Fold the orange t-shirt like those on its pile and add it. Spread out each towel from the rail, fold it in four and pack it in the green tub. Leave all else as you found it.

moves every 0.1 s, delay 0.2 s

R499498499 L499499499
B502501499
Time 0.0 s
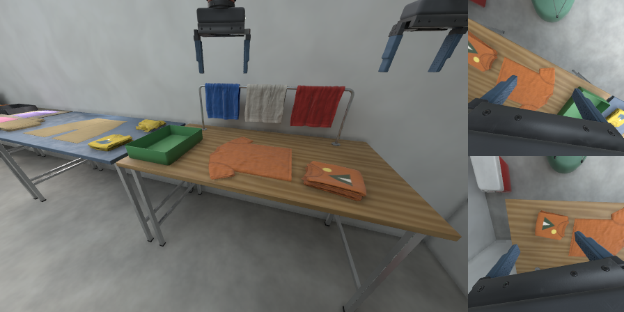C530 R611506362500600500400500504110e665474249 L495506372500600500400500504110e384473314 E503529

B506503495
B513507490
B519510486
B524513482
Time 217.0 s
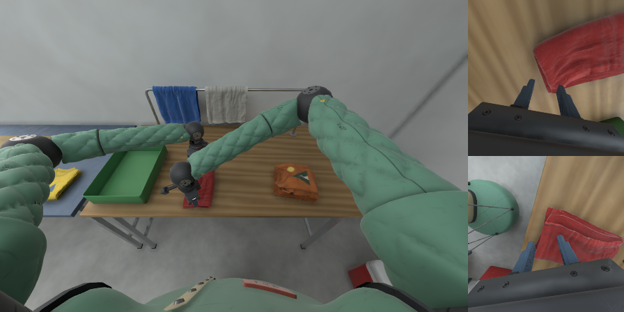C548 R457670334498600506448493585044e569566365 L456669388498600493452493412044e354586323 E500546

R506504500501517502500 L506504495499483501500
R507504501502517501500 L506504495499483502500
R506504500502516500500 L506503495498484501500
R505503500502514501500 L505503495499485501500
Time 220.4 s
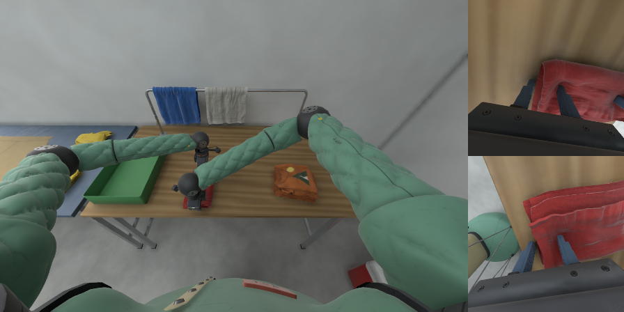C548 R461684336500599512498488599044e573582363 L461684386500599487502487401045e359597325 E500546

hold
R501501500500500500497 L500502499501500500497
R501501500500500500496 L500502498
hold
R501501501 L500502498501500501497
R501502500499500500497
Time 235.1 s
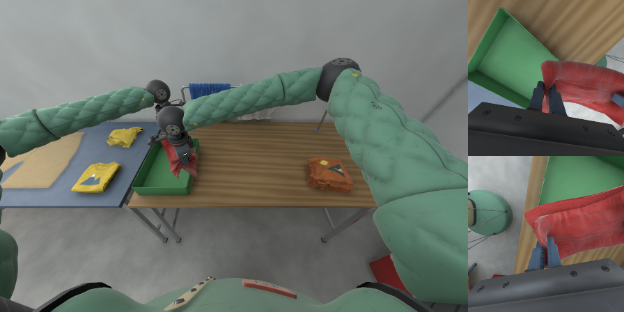C548 R452627355493599510449488585008e578547365 L429627392507599489551487415012e338571309 E500546

R493500508501483500500 L474500492500483501500
R494500508500483500500 L475500492500483501500
R494500508500483500500 L477500492500484500500
R493501509500484500500 L479501492500484500500
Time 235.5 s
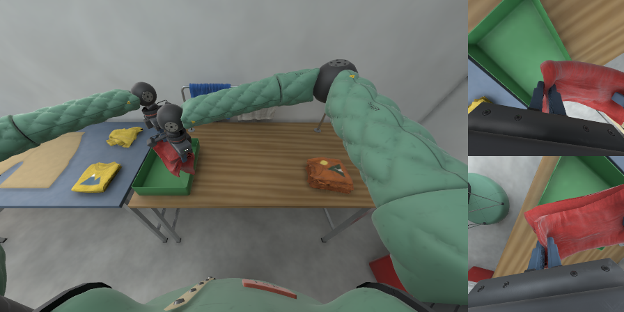C548 R449627359491599509430488571008e577548365 L418627389509599491570488429011e331571299 E500546

R492501509500484500500 L479501491501483501500
R491502510500484499500 L480502490501484501500
R491503511500483499500 L479503488500484501500
R491505513500483499500 L479505486500483502504
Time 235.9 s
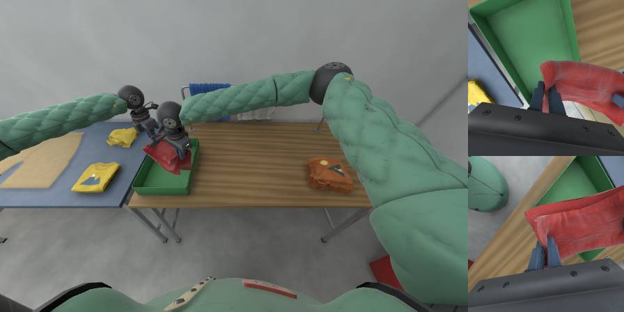C548 R445628363490599506415488552008e575550365 L408628386510599494585489449011e326570290 E500546

R490506514500483499500 L481506486501483502500e491497482
R490508513500484498500 L482508486501484501500
R491509512500484498500 L484508487500484501500
R493510510500484499500 L487510488500484502500
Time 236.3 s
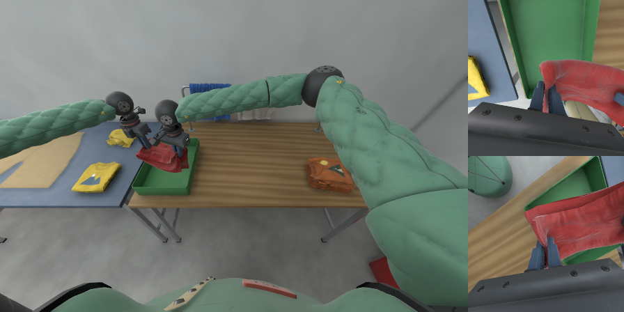C548 R440631370491600503405490529008e571552366 L399632380509600497595491471011e321568280 E500546

R495512509500484499500 L489512490500484502500
R497515506500487499500 L494514492500487501500
R498518503500490499500 L497517495500490502500
R499521502500494499500 L499521496501494502500
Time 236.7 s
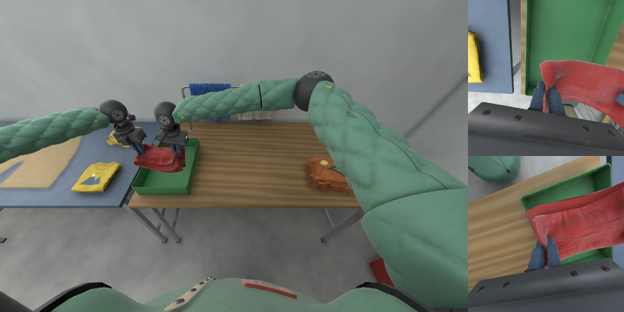C548 R437637374493600500400492506008e566556366 L393637376508600499600492494010e319568272 E500546

R500521501500497499500e487512499 L500521497501497501500
R501517500501498499500e489511499 L500516498500498501500
R501512499501498499500e492511499 L500512499
R502506498e493510499 L501506498
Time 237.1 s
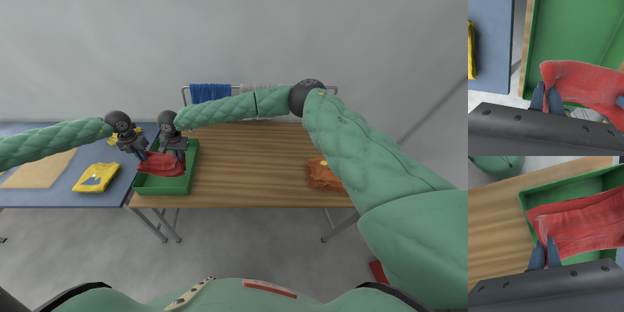C548 R436648375494600500400494499008e563562366 L393648374506600500600494502010e318571271 E500546

Re493503500
R502498499
L501498499500499500500
L500496500
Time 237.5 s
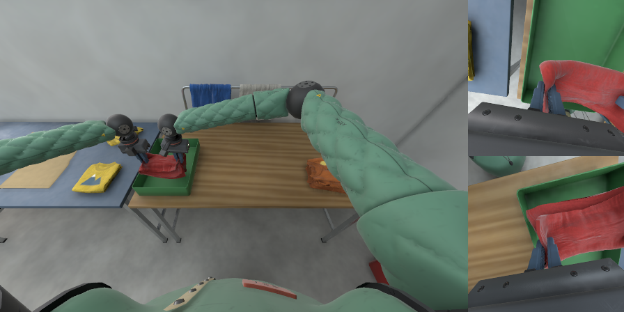C548 R436649375495600500400495498008e562562366 L393649374505600500600495502010e319570272 E500546

hold
L500499499
L499498499
hold
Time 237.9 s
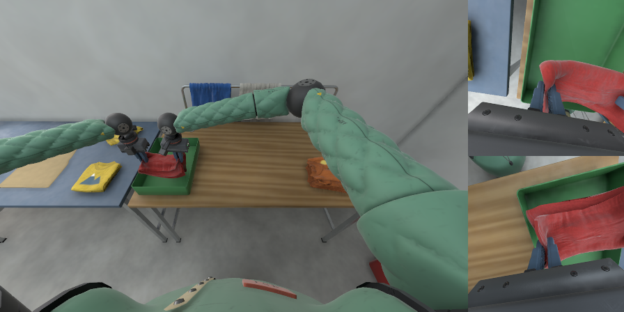C548 R436649376494600500400494498008e562561366 L392649374506600500600494502010e319571272 E500546

hold
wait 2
R501501503 L501501504e504501510
R501505509 L502505509
R500508514 L502508514
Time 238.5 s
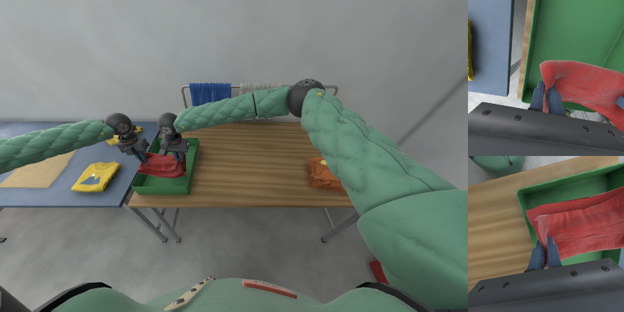C548 R436649376494600500400494498008e562562366 L392649374506600500600494502010e318571271 E500546

R500511518 L502511517
R500511519 L502511519
R500510518 L502510519
R500510518 L501510519
